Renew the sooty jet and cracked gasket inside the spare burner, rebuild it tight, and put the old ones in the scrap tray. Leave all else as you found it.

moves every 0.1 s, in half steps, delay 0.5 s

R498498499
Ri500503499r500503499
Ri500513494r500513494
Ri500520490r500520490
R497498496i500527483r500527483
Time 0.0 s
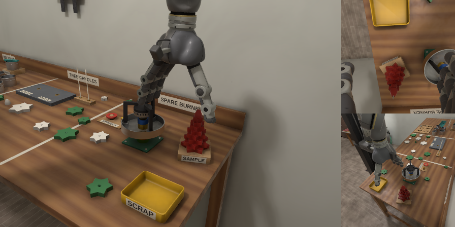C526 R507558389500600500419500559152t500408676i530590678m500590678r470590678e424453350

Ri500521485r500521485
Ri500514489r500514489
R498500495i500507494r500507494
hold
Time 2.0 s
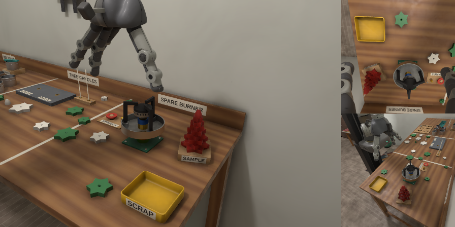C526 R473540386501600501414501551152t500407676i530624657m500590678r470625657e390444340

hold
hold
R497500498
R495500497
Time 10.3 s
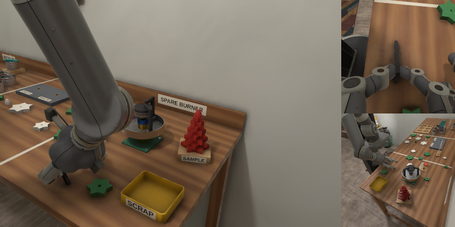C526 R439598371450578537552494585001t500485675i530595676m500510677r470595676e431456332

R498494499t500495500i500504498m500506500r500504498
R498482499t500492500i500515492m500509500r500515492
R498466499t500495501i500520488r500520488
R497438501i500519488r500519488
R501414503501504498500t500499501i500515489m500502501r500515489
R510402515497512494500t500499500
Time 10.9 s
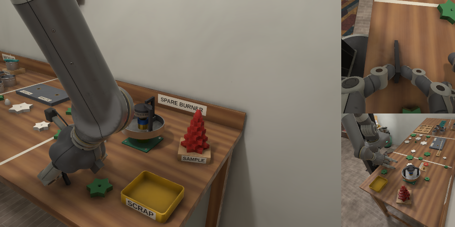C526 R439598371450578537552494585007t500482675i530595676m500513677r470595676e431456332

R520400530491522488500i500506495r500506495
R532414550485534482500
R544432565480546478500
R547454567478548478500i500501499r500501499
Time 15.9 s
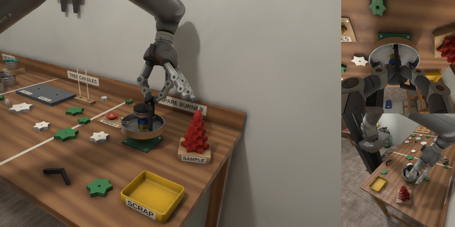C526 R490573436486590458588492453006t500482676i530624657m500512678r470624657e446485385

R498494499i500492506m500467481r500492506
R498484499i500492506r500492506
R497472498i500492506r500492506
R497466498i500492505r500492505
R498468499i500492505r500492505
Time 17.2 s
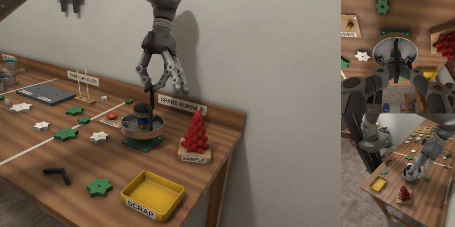C526 R489564439490592463590492457001t500485675i530601674m500509677r470601674e442480384

R465514551551478490500e487472440
R467516551551476490500e496482445
R468528549551476491500e514496455
R469550547549478495500e540516465
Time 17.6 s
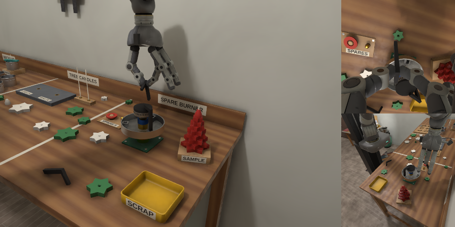C526 R482564450507600495595492470001t500485675i530599675m500509677r470599675e437467369

R473566545548480497500e558536477
R480582532536486497500e560546499
R486594517523492499500e554548523
R491588509
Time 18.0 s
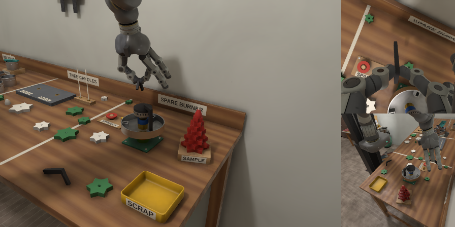C526 R475567463512594533599492485001t500485675i530599675m500509677r470599675e434460357

R496574500504498500500
R495552497
R497532496
R499514497
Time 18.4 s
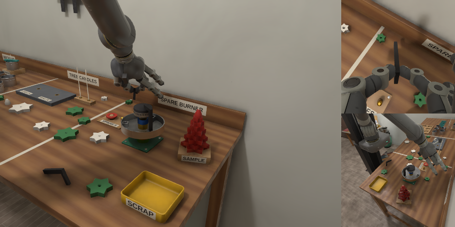C526 R469583472508580560600493496001t500485675i530599675m500509677r470599675e443466353

hold
hold
hold
hold
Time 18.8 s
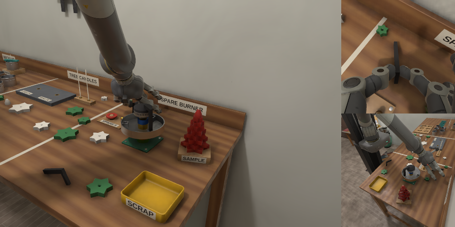C526 R469597473507578562600493497001t500485675i530599675m500509677r470599675e449473360

R500500500
hold
R500500500
hold
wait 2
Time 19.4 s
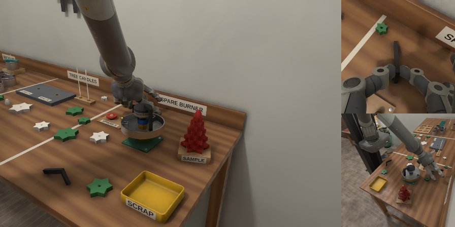C526 R469598472507578562600493497001t500485675i530599675m500509677r470599675e449473361

R498502499t500511496m500482492
Rt500501500m500499500
Rt500498500m500501500
R498500499t500497500m500502500
R498498499t500496499m500503499
R498494499t500492500i500507496m500510500r500507496
R498482499t500492500i500514491m500510500r500514491
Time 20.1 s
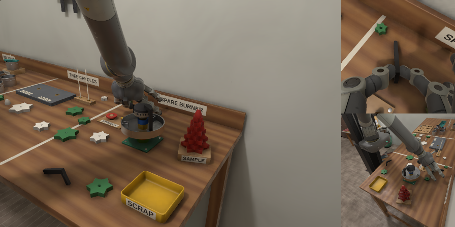C526 R469598473507578562600493497001t500485675i530599675m500510677r470599675e449473361

R498466499t500496501i500515490r500515490
R497438496i500515490r500515490
R498412495497504501500i500513490r500513490
R502398485493518501500
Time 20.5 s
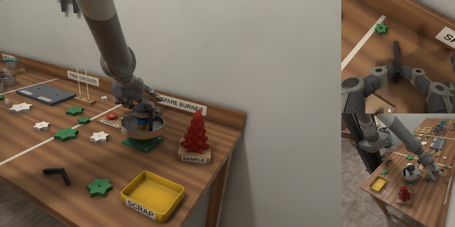C526 R469598473507578562600493497007t500482675i530599675m500513678r470599675e449473361

R503400474486532501500i500505495r500505495e406432496
R503422465479548504500i500503497r500503497e395440517
R511446456475560509500e401456534
R514460455475562509500
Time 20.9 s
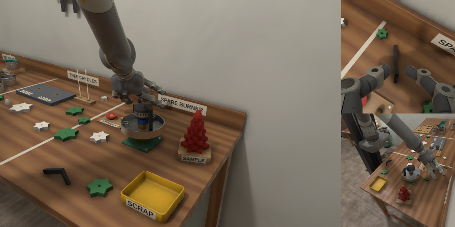C526 R469590473507578562600493497023t500475676i530615665m500522678r470615665e447470356

R514474458476558510500
R513490459479556513500
R515498460481554514500
R514498458482554515500
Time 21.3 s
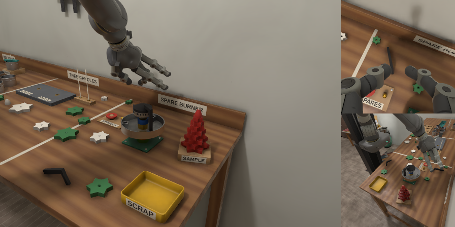C526 R470570467519584551596493474023t500476676i530623658m500522678r470623658e428456354

R514498458484554516500
R516502459487554520500
R516502459488554521500e536522518
R515502456490554522500
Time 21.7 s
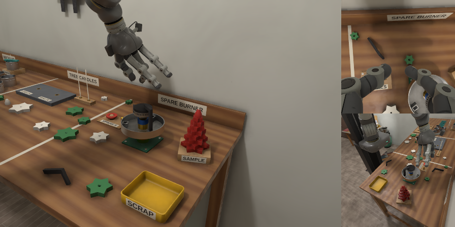C526 R474564457528593525576494436023t500476676i530624657m500522678r470624657e417453360

R516502454495552522500
R515502456496552523500
R518500455498552524500
R518502455501552523500
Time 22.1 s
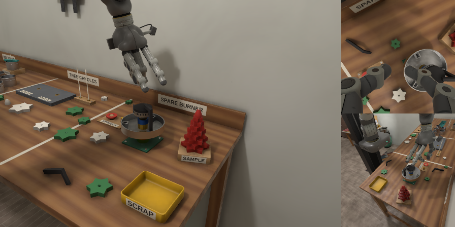C526 R477563448521598503545493411023t500476676i530624657m500522678r470624657e419455365

R516502454504552523500
R515500453505552524500
R516500451506552522500
R517502448511558522500
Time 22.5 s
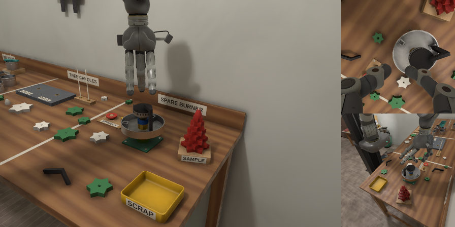C526 R480563438503600493506493400023t500476676i530624657m500522678r470624657e425458366

R518502435518570526500e513494443
R520500431523572524500e505490437
R516500442520558518500e498488451
R508500465513536510500
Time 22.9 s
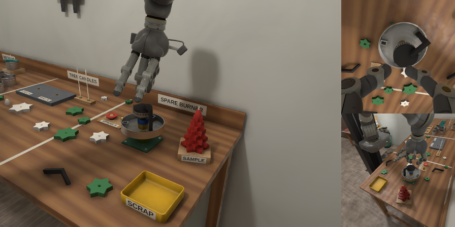C526 R484564428483599498467493406023t500476676i530624657m500522678r470624657e431460362

R502502488507518504500
R497504498
R496512500
R499514497
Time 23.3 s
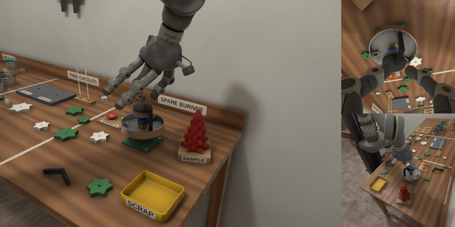C526 R488564415470593523426493433023t500476676i530624657m500522678r470624657e432458351

R499508497
hold
hold
hold
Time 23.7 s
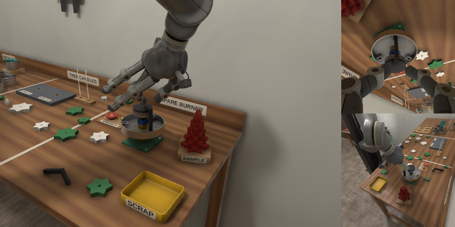C526 R490564411471589534415493447023t500476676i530624657m500522678r470624657e431457347

R497516501
R496530503
R497532501
R498528499
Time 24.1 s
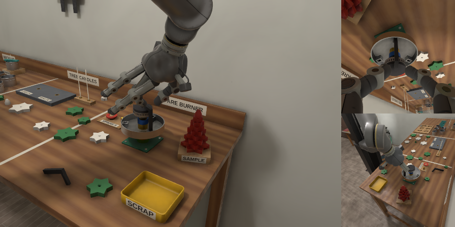C526 R490566411471590534416493447023t500476676i530624657m500522678r470624657e432457347

R499516497
R498504499
hold
hold
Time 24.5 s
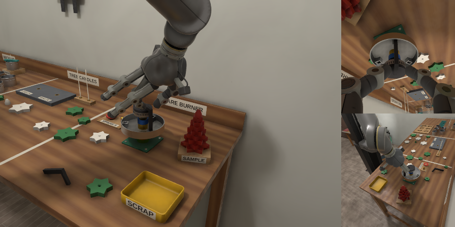C526 R490569412471590534416493447023t500476676i530624657m500522678r470624657e433458348

Rt500504500m500496500
Rt500505500
Rt500505500m500496500
Rt500505500m500496500
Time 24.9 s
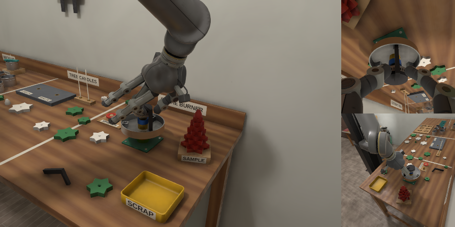C526 R490573412471590534416493447023t500476676i530624657m500522678r470624657e435459348

Rt500505500m500496500
Rt500505500m500496500
Rt500505500m500496500
Rt500505500m500496500
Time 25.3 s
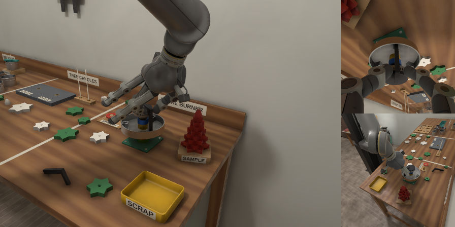C526 R490573412471590534416493447017t500479676i530624657m500519678r470624657e435459348

Rt500501500m500499500
Rt500508496i500497503m500487494r500497503
Rt500516492i500494505m500474487r500494505
Rt500522488i500493506m500466481r500493506
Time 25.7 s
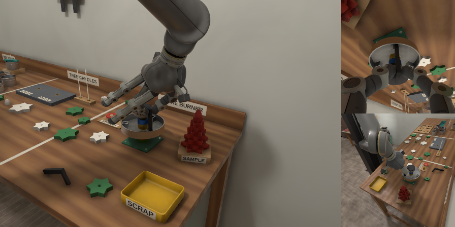C526 R490573412471590534416493447007t500484676i530624657m500515678r470624657e435459348

Ri500492506r500492506
R498488499t500521489i500492506r500492506
R498476499i500492506r500492506
R497468498500498500500i500492505r500492505
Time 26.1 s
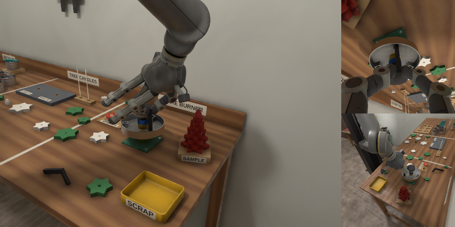C526 R490573412471590534416493447003t500487676i530623658m500513677r470623658e435459348

R500466496498496499500i500492505r500492505
R506464490493486496500i500492505r500492505
R511466483485470490500i500492505r500492505
R520480472478450478500i500491504r500491504
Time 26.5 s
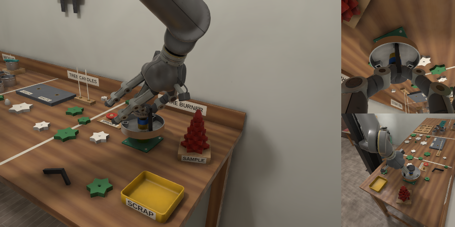C526 R490571412471590534416493447001t500488675i530614666m500512677r470614666e434459348

R528494463472432468500
R533498452471418457500i500495502r500495502e480492512
R536498442474408449500
R533498441482412446500
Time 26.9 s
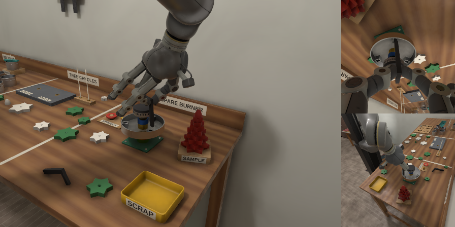C526 R491564410471592528420493440001t500488675i530604672m500512677r470604672e432457348

R529500448491420449500
R524504452498430453500
R521510459504442463500
R518514464508450470500
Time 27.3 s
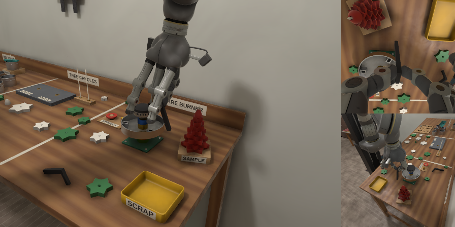C526 R498563400491600498462494408001t500488675i530596676m500512677r470596676e429456351

R517518466509454471500
R513518468509460475500
R508518477507472483500
R506520485506482490500
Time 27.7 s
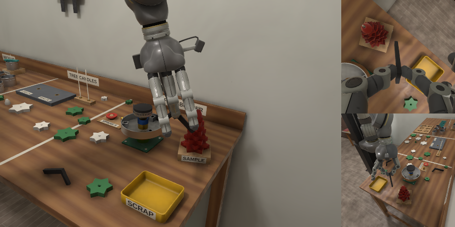C526 R506563389529596499517494402001t500488675i530595676m500512677r470595676e413449346

R504522489507484492500
R505520487507486492500
R506520485505488491500
R503520486505486491500
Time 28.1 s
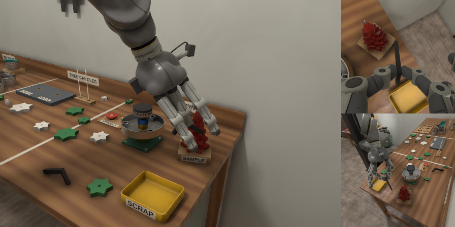C526 R510567383544588517546493412001t500488675i530595676m500512677r470595676e406447340

R502522488507486492500
R505522487507486492500
R505546487507486492500
R505574487507486492500
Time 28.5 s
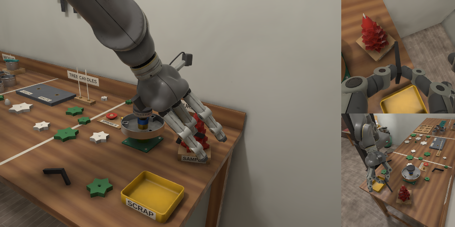C526 R512571381547585525556494417001t500488675i530595676m500512677r470595676e410447335

R505584491505490496500
R499578497
R495560502
R493538505
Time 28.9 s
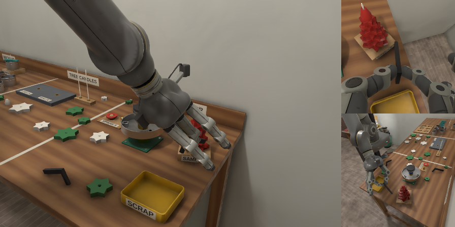C526 R514577378549581534564493424001t500488675i530595676m500512677r470595676e416450324

R493520505
hold
hold
hold
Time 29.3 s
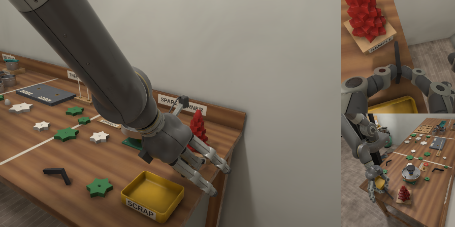C526 R515594376548579539569494428001t500488675i530595676m500512677r470595676e433461310

hold
hold
hold
R500498496
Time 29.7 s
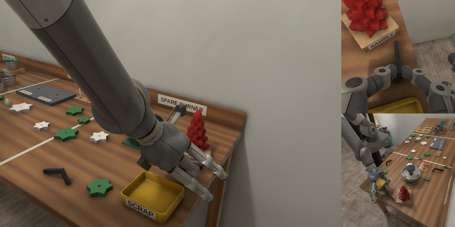C526 R514598377548579538569493428001t500488675i530595676m500512677r470595676e438464310

hold
hold
hold
hold
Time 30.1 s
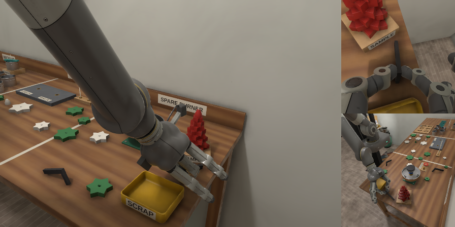C526 R514598377548579538569493427001t500488675i530595676m500512677r470595676e438464310

hold
R496500500
hold
hold
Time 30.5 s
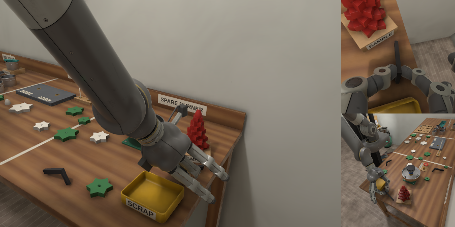C526 R515598377548579539569493427001t500488675i530595676m500512677r470595676e437464309

hold
hold
hold
hold
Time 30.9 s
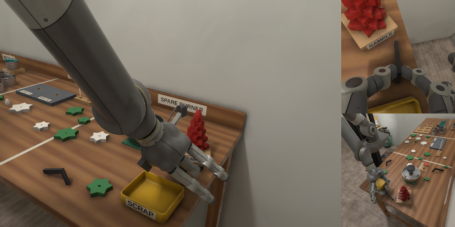C526 R514598377548579538569493427001t500488675i530595676m500512677r470595676e437464310

hold
hold
hold
hold
hold
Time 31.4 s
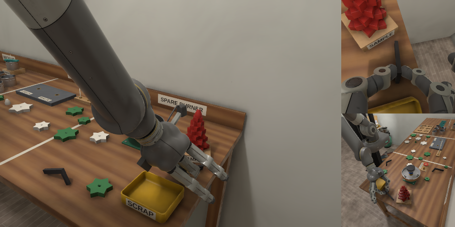C526 R514598377548579538569493428001t500488675i530595676m500512677r470595676e437464310

R498498499
hold
hold
hold
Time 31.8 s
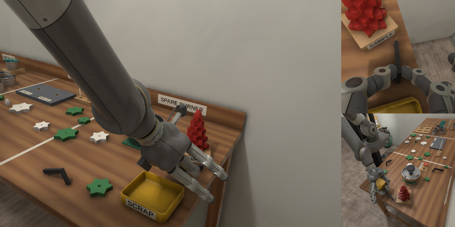C526 R514598377548579538569493427001t500488675i530595676m500512677r470595676e437464309

hold
hold
R497502501t500518491m500469483
Rt500508497m500485494
Rt500499500m500500501
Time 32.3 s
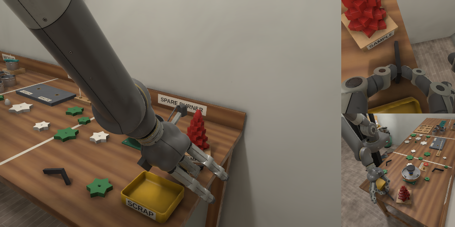C526 R514598377548579538569493427001t500488675i530595676m500512677r470595676e437464309

R497498501t500498500m500502500
R497498501t500498500m500503500
R497496501t500497499m500503499
R497484501t500489500i500511494m500510500r500511494
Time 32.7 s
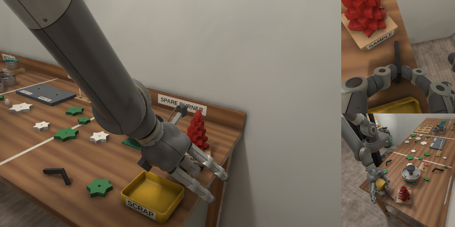C526 R515598377548579538569493427001t500488675i530595676m500512677r470595676e438464309

R497468501t500481500i500517491m500517500r500517491
R496444500t500475501i500517490m500524501r500517490
R494424503t500474500i500515490m500524500r500515490
R489418512498506503500i500513490r500513490
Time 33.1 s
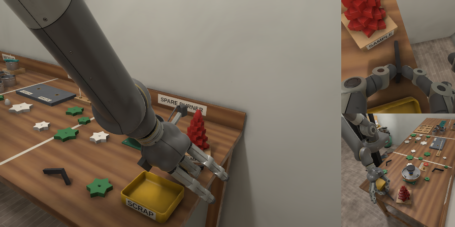C526 R515598377548579539569493427007t500485675i530595676m500515678r470595676e437464310

R485420524496514507500t500489500i500510492r500510492
R483440527494516506500i500507495m500503500r500507495
R486466522494512506500
R489482517496512507500
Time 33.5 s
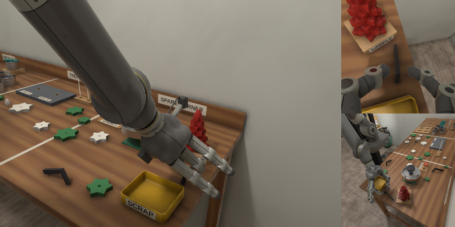C526 R515591377548579538568493427039t500469676i530610668m500531678r470610668e431460311

R492488510497512505500e484494537
R489488508497512505500e485494531
R485486515497512505500
R485486519497510505500
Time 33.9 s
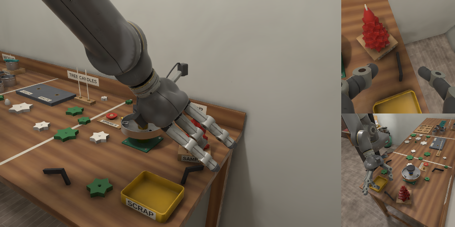C526 R512574380549581532562494422072t500451676i530623658m500547678r470623658e414449327

R487486516497510505500
R489488512497512505500
R486490517496514507500
R476492535495524513500
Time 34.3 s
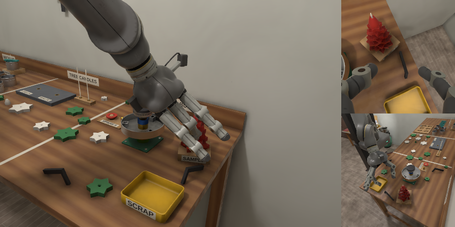C526 R510571384547584526555494417073t500451676i530625657m500547678r470625657e409447336

R469492547495534518500
R467494551494536519500
R463496555495540522500
R451498571497554530500
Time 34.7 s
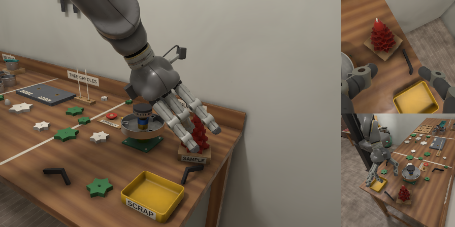C526 R507568387546587520548495412073t500451676i530625657m500547678r470625657e405446341

R441500591499566538500
R442502592504564539500
R447502578508556532500
R460500556510542524500
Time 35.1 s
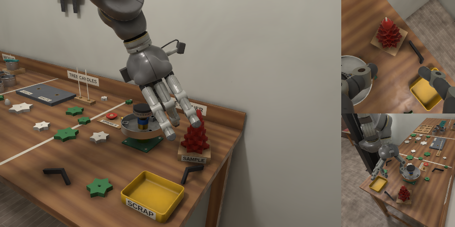C526 R501567397538592507527496404073t500451676i530625657m500547678r470625657e406447346

R472500537509526517500
R486502517506512510500
R494506503503504504500
R498512499
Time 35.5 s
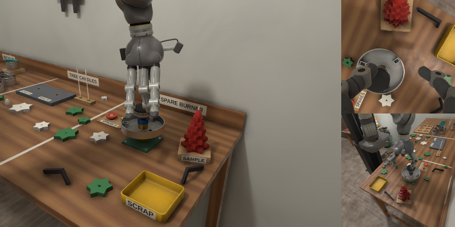C526 R489566414513599494483496402073t500451676i530625657m500547678r470625657e416452357

R498518499
R498514499
R498506499
hold
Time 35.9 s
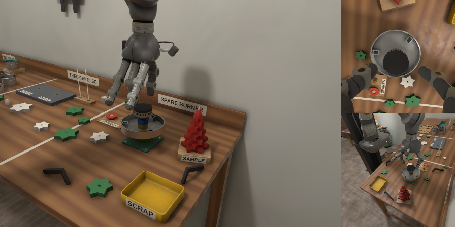C526 R483566423500600497461497408073t500451676i530625657m500547678r470625657e420454361

hold
hold
hold
R497500501
